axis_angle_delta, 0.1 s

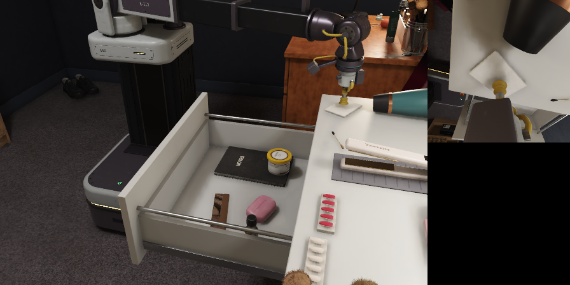R 366 829 218, 1 2 -100, 83 56 2, 0. Camera 1360 806 687, -80 -28 -53, -31 95 -4

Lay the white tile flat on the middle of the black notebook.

position: 0.0 0.1 -1.1; rotation: -0.91 0.41 -0.01 0.9
